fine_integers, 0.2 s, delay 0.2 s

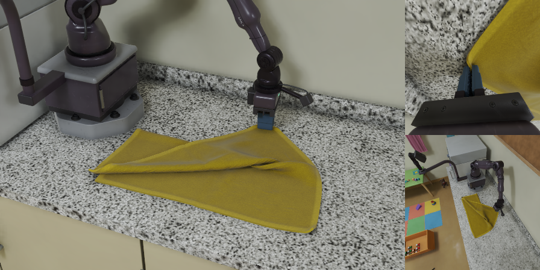R 442 92 24, 1 0 -100, 11 -99 0, 4. Camera 736 -1014 750, -33 76 -56, 92 39 -1
44208,9167,2390,31345,1673,77,400

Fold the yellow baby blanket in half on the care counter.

44244,9150,3895,31348,1664,74,0
